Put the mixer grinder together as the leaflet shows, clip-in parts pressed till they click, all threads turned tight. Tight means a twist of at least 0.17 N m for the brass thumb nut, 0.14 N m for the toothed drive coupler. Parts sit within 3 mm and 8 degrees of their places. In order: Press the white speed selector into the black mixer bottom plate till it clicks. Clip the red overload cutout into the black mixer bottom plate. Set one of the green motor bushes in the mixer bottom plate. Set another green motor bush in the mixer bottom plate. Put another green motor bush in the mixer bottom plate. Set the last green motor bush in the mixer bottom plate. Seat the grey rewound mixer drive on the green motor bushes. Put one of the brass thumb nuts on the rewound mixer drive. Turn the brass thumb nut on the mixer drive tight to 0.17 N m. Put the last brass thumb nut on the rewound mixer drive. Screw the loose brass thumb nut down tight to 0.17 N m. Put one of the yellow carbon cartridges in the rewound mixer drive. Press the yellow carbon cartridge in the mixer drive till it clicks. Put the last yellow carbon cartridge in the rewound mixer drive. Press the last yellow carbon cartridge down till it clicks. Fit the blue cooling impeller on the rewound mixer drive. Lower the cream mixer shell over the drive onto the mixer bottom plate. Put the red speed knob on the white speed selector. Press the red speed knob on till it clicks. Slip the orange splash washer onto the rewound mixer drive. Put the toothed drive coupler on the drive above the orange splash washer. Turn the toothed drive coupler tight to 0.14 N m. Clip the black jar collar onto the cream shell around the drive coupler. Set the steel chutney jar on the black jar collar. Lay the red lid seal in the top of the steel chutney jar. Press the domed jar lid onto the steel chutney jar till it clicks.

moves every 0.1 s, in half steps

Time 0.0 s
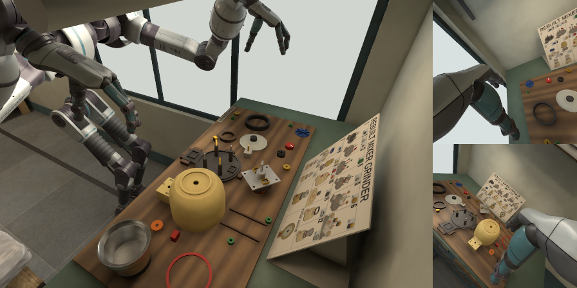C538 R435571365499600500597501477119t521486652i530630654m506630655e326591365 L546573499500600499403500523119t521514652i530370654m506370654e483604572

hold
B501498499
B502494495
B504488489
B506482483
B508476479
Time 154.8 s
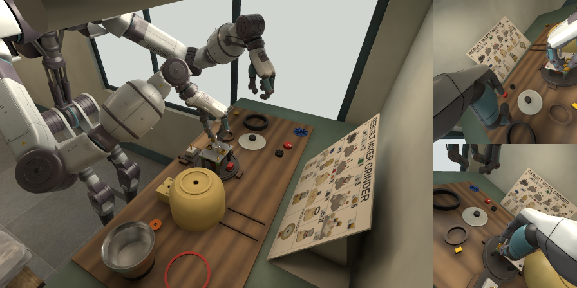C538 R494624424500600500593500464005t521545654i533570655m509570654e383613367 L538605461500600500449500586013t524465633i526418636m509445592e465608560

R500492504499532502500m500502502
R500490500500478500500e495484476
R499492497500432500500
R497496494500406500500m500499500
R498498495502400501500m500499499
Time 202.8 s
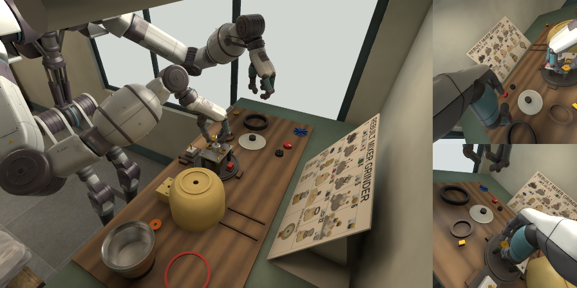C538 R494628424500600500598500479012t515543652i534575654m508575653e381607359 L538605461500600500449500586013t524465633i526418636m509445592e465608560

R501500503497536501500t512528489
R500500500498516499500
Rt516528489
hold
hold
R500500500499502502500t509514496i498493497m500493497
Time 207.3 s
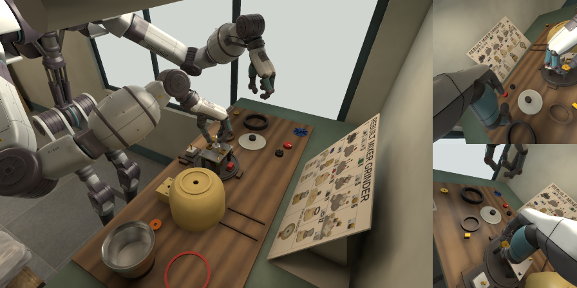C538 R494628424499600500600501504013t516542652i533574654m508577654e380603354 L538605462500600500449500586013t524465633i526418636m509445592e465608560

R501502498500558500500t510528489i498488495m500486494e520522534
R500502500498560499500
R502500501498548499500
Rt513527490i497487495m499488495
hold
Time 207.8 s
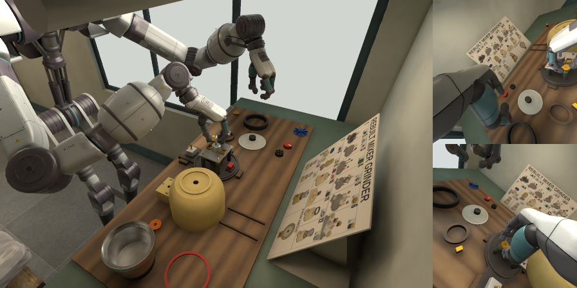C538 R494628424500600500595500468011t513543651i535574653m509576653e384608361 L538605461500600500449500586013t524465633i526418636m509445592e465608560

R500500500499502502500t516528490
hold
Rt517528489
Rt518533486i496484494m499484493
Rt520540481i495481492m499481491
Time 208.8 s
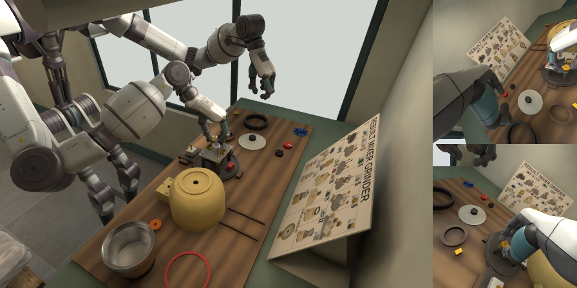C538 R494628424500600500592500460011t513544651i535574653m509576653e385609363 L538605461500600500449500586013t524465633i526418636m509445592e465608560

R501500498499518502500t522541479
R501500498499518502500
Rt524541479i495478491
hold
hold
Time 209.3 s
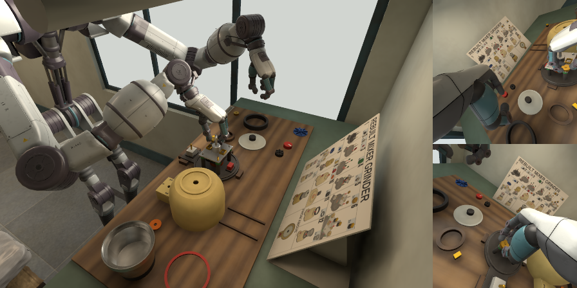C538 R494628424500600500588500453010t515545651i537573653m509576653e386610366 L538605461500600500449500586013t524465633i526418636m509445592e465608560

Rt524542478i493478490
hold
Lt500501501i500499502m500500501
Lt501507509i500489512m499499514
Lt501524519i501471519m498482542
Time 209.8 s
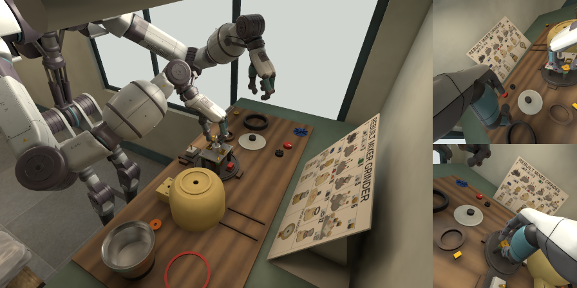C538 R494628424500600500589500454010t515545651i536574654m508575653e386610365 L538605461500600500449500586022t524470639i525410645m508446602e465608560

Lt499538518i505460515m499455556
Lt500537509i506470506m501430544
Lt497525500i507486500m502450521
Li504494498m502468502
Rt525542478i493476489 Lm501487499
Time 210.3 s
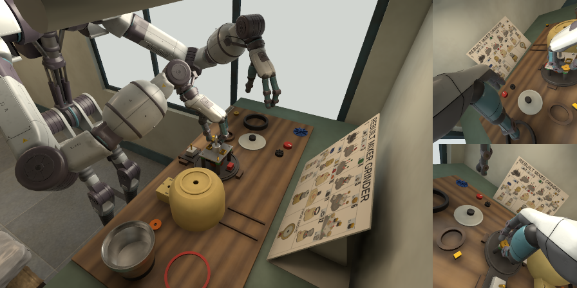C538 R494628424500600501589500454010t515545651i536574654m508575653e386610365 L538605461500600500449500586119t522513652i533373654m509375655e465608560

R502500501497506501500
Rt514522492i496488495m500490496 Lt499496501i500505501m500505500
Rt500501500i501500500m500499500 Lt499492501i500509501m500511499
Rt500499500m500499500 Lt500489501i500512501m500511500
Ri500501500m500500499 Lt500489500i500511500m500509500
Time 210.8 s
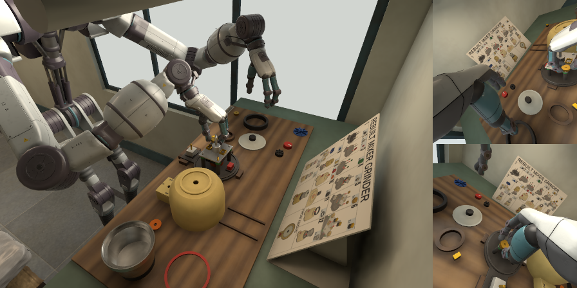C538 R494628424500600500588500452013t513542652i537575654m508576653e386610366 L538605461500600500449500586105t521505653i533380655m509380654e465608560

Ri499501500m500501500 Lt500490500i500510500m500509500
Rt501500500i499501500 Lt500490500i500510500m500510500
Rt502496500i500505500m500505500 Lt500489500i501510500m500511500
Rt506492501i499507500m501508500 Lt500489500i501511500m500511500
Rt508491501i498507500m501509501 Lt500489500i500511500m500511500
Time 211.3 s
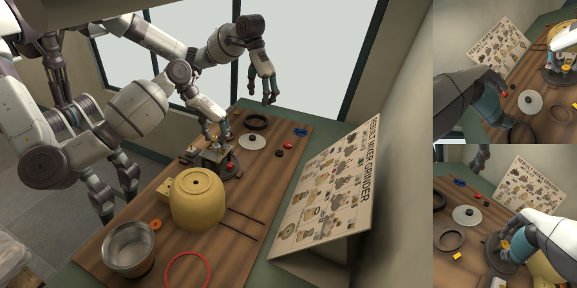C538 R494628424500600499587500452026t517536652i536582654m509583653e387610366 L538605461500600500449500586068t521487653i534399655m509398654e465608560

Rt505496501i498502500m501503501 Lt500490500i500511500m500511500
Ri498500501 Lt500491500i500511500m500511500
Ri498499501m500499501 Lt500491500i500505500m500505500
Lt500492500i500505500m500505500
Ri498499500 Lt500500499i500502500m500502500
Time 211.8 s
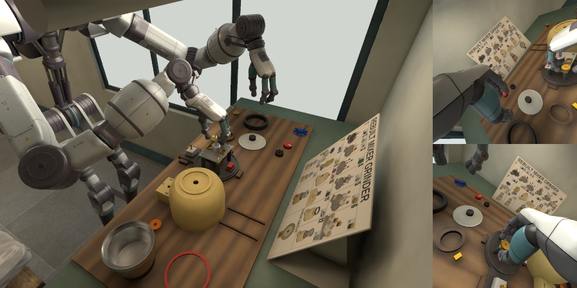C538 R494628425500600499588500452029t521534653i534583655m509584654e387610366 L538605462500600500449500586043t521474653i534411655m509410655e465608560

Lt500498499i500505499m500505499
Lt500499500i500501500m500502500
Li500501500
Rt501500500 Lt500495500i500502500m500502500
R498490495e504490493 L495500509500494500500t500499500i500499500m500499500
R498468495i498498499e511482492 L486500524500486500500m500499500
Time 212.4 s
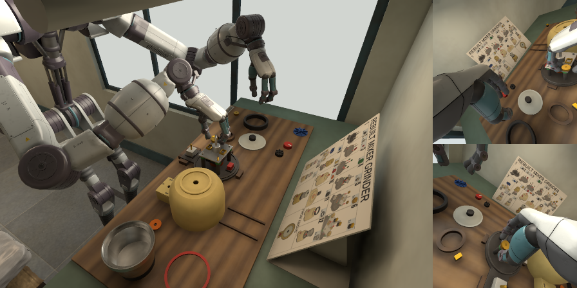C538 R494627425500600500588500452030t521534653i534583655m509584655e387610366 L538605462500600500448500585036t522471653i534414654m509413654e465608561

R500438496i499498499e522472494 L477502545500476500500
R499414502i501500500m500499500e531466497 L469506560500464500500
R495404488500496500500m500498500e527460485 L465512570500454500500
R490404460500490500500m500498500e508456465 L466516573500446500500
R484426427501486503500e477460443 L466520568500442500500
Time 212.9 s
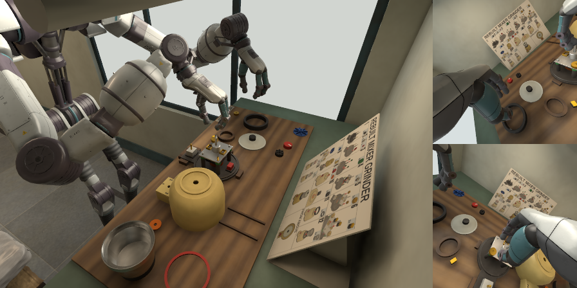C538 R493608421500600499589499454028t522534653i533582655m509583655e392601362 L531608477500600499423501564039t522472653i534412655m509412654e455612574

R476456400502482501500m500499500 L468522562502438501500
R470484385502480501500 L468526558502438501500
R468498381500478500500 L470532554503438499500
R470498382500474500500 L471540557503440499500
R471500383500474500500e405476433 L472552558502440501500
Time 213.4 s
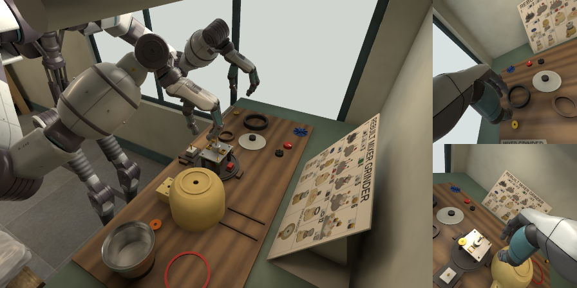C538 R486602394500600500596500471028t522534653i533582655m509582655e374596345 L523615492501600499401501516039t521472653i534412655m509412654e443619580

R470500382500474500500 L475560553502446501500
R470500382500474500500 L480564539502456501500
R470502382502476501500 L486558524503468502500
R471500383502478501500 L493548512503482502500
R474502391501482498500 L498532503503492499500
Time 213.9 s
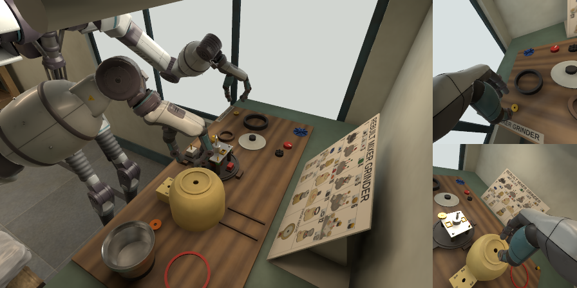C538 R479602365499600500600501493028t522534653i533582655m509582655e353589332 L519628501500600499402500482039t522472653i534412655m509412654e433627581

R478508405501486498500 L501518503
R482518430500490500500
R489526455500492500500 L500502500
R494528478
R498516492
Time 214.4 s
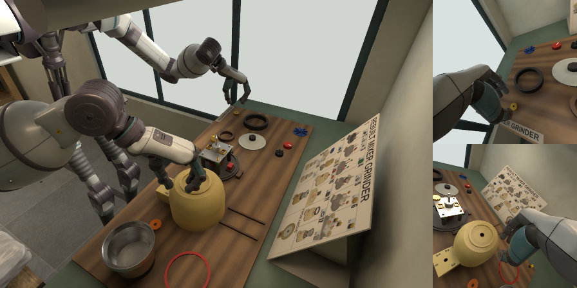C538 R475606349500600500600500502028t522534653i533582655m509582655e343588329 L519631501501600499402501481039t522472653i534412655m509412654e431627581

hold
hold
hold
R500502500 L503530502501500503500
L505558503
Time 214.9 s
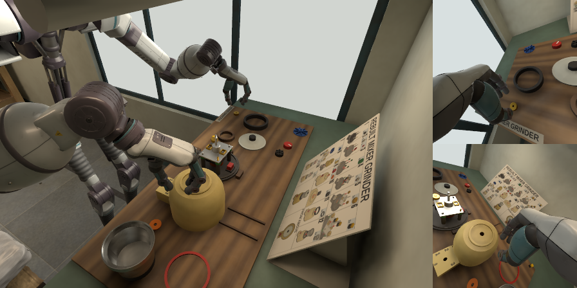C538 R475607348500600500600500502028t522534653i533582655m509582655e343588329 L519634501500600500402500481039t522472653i534412655m509412654e431627581

L503572504
L499558502
L500542500
L498528499
L500514500
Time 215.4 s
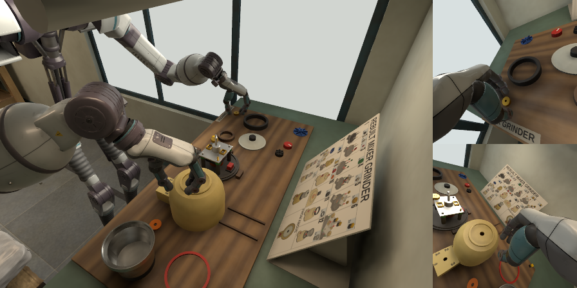C538 R475607348500600500600500502028t522534653i533582655m509582655e343588329 L519646501499600500402499481039t522472653i534412655m509412654e425630582

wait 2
L500500500
hold
Lt500497500i500503500m500503500
Lt500496500i500505500m500505500
Lt500496500i500505500
Lt500497500i500505500m500505500
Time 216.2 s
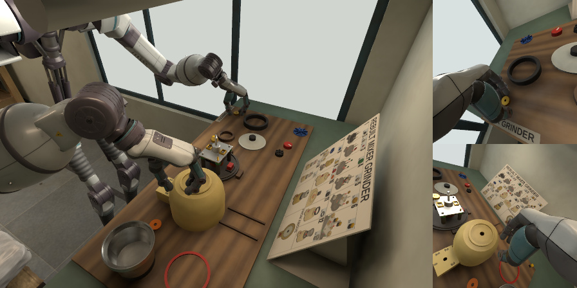C538 R475607348500600500600500502028t522534653i533582655m509582655e343588329 L519646502499600500402499481032t522468653i534416655m509416654e425630582

Lt500497500i500505500m500505500
Lt500497500i500505500m500505500
Lt500497500i500505500m500505500
Lt500497500i500505500m500505500
Lt499496500i500505500m500505500
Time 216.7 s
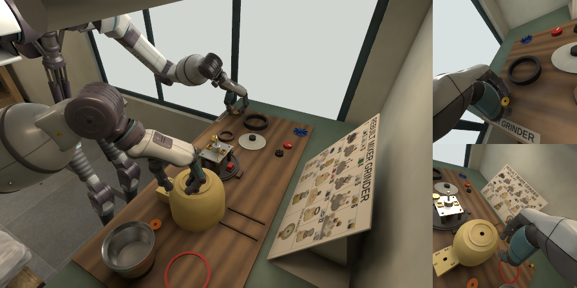C538 R475607348500600500600500502028t522534653i533582655m509582655e343588329 L519646502499600500402499481020t522464653i534424655m509424654e425630582

Li500506500m500505500
Lt500499500i500501500m500501500
Lt501494499i499502499m500502499
Lt502488497i499504498m500504498
Lt502485496i498506498m500506497
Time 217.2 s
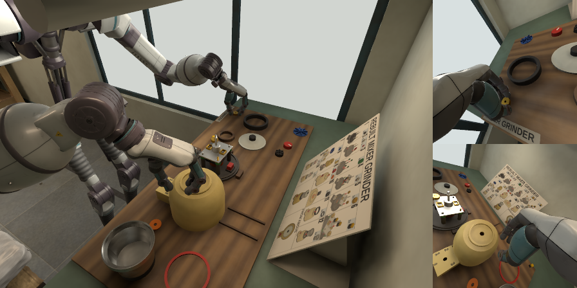C538 R475607348500600500600500502028t522534653i533582655m509582655e343588329 L519646502499600500402499481016t522463653i534426655m509426655e425630582

L500488500t501487496i499507498
L500468500t501486496i499509497m500507497
L502440501e531484499
L501416498i498509497e541478496
L500396496e553476486
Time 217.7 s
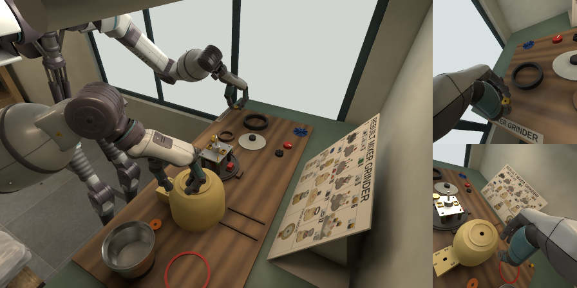C538 R475607348500600500600500502028t522534653i533582655m509582655e343588329 L519636502500600500402500481015t522462653i535426655m509427654e430628582

L498382487500502500500e563474473
L495384468502506501500e574474459
L489390439502510501500e581474437
L483410412501512503500e583470430
L480428393499514502500e596438455
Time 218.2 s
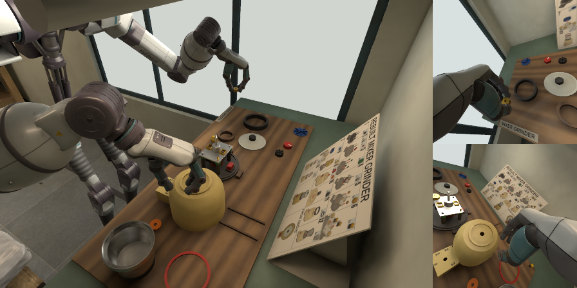C538 R475607349500600500600500502028t522534653i533582655m509582655e343588329 L517609491500600500401500486015t522462653i534426655m509427654e447621570

L478450384499516502500e600418473
L477470382500516500500e585428463
L475486376499518502500e560462433
L474494371497520501500e541490411
L473500368497522501500e526504400
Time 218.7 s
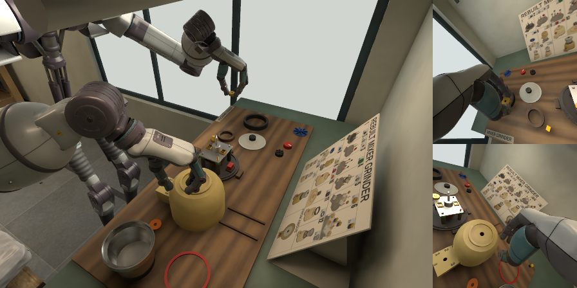C538 R475607349500600500600500502028t522534653i533582655m509582655e343588329 L512601464500600501400500499015t522462653i534426655m509427654e466608556

L472502370497522501500e520508399
L474496371497522501500e516502397
L474500373499522502500e513500399
L474502373498520499500e508498399
L474504373498518499500e505496402
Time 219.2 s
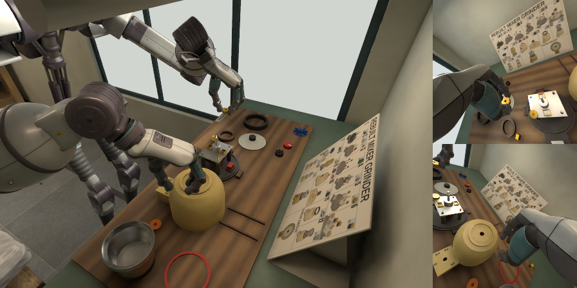C538 R475607348500600500600500502028t522534653i533582655m509582655e343588329 L505601428499600501402499520015t522462653i534426655m509427654e471608530

L474518375497516501500e496500408
R500498500 L475534381497514501500e490504416
L479556399498512499500
L483572424498512499500
L491570454498508499500
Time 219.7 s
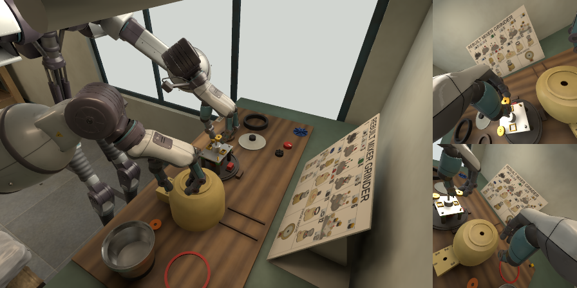C538 R475607348500600500600500502028t522534653i533582655m509582655e343588329 L499611401499600501405499531015t522462653i534426655m509427654e468610511

L496560482
L499540497
L501522503
L502508501
hold
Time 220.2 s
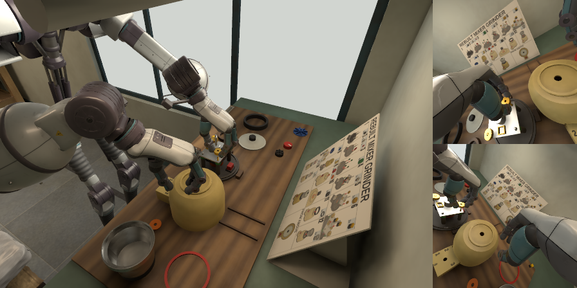C538 R475607349500600500600500502028t522534653i533582655m509582655e343588329 L499620399499600501406499533015t522462653i534426655m509427654e465613512

hold
hold
hold
L498504499497500501500
L497508498
L496512500497500501500t502487497
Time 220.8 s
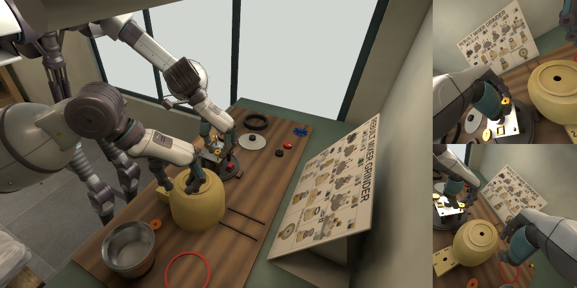C538 R475607349500600500600500502028t522534653i533582655m509582655e343588329 L498621398499600499405499533015t522462653i534426655m509427654e465614513

L497512501
L500514500
L500512500
L500508500
hold
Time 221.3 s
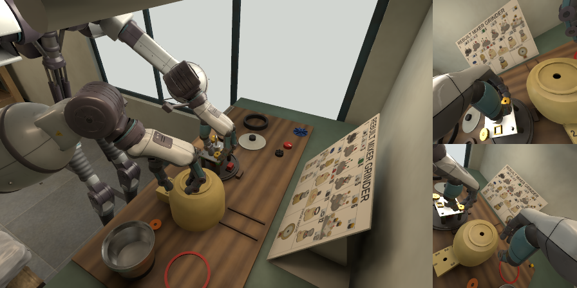C538 R475607349500600500600500502028t522534653i533582655m509582655e343588329 L498623398499600498405499533015t522462653i534426655m509427654e464615513

hold
L500500500
L500496500
L500490500
L498486499
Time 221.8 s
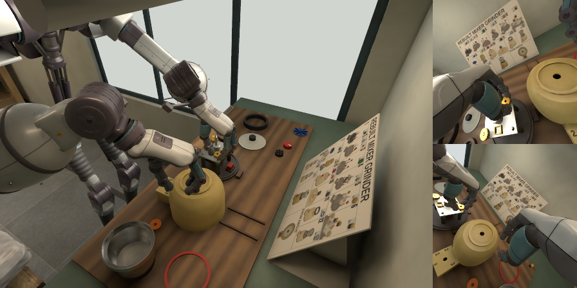C538 R475607348500600500600500502028t522534653i533582655m509582655e343588329 L498622398499600499405499533015t523462653i534426655m509427654e464615513

hold
L500498500
hold
hold
hold
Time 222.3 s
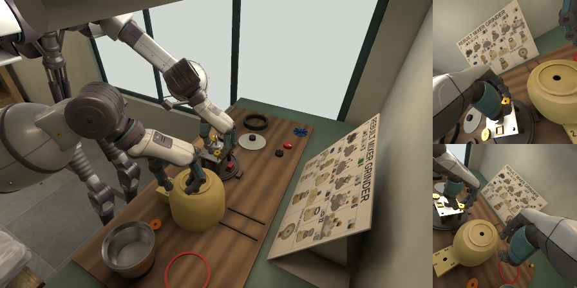C538 R475607349500600500600500502028t522534653i533582655m509582655e343588329 L498621398499600499405499533015t523462653i534426655m509427654e464615513

L501502503499500502500
L501504503e501498510
L501506503
L502506501
L500510500
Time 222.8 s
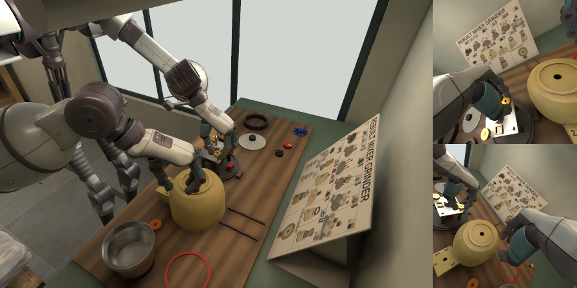C538 R475607349500600500600500502028t522534653i533582655m509582655e343588329 L498623399498600498406499533015t523462653i534426655m509427654e464615514

L500510500
L500506500
Lt501486496m499505498
hold
hold
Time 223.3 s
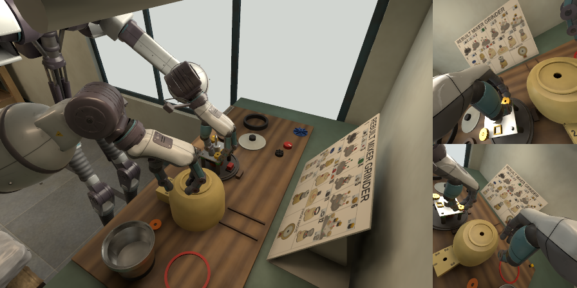C538 R475607348500600500600500502028t522534653i533582655m509582655e343588329 L498624398498600498406499533015t523462653i534426655m509427654e464615514

L500504500
L500508500
L500510500
L500508500
hold
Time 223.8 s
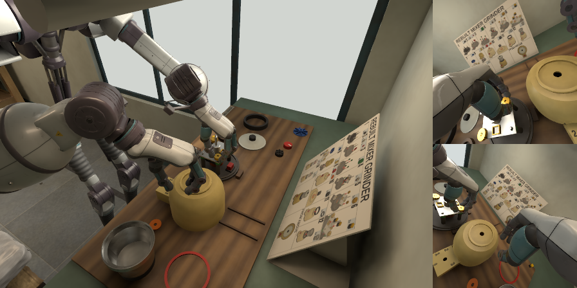C538 R475607348500600500600500502028t522534653i533582655m509582655e343588329 L498625398498600498406499533015t523462653i534426655m508427654e463616514

L499504502
L499504502499500502500
hold
hold
L500504500500538500500
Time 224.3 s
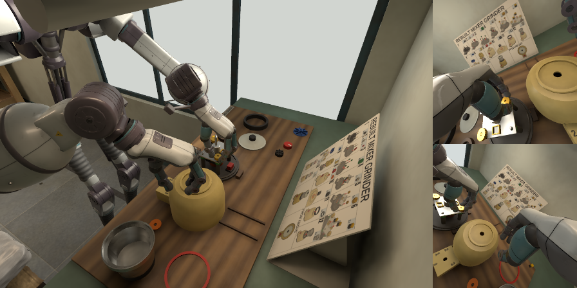C538 R475607348500600500600500502028t522534653i533582655m509582655e343588329 L498625398498600498406498534014t522461653i534426655m508427654e463616515

L500504500500576500500t500486496
L500504500499598502500e537466573
L502504501499594502500
L500502500499562502500
L500502500499526502500
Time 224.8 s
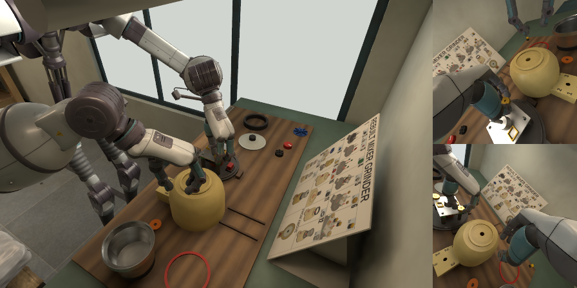C538 R475607349500600500600500502028t522534653i533582655m509582655e343588329 L499625398498600500447499585014t522461653i534426655m508427654e470609527

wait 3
Lt500493499i499505499m500503500
Lt500501500i500501500m500501500
Li500499500m500499500
hold
Lt500500499i500499500m500499500
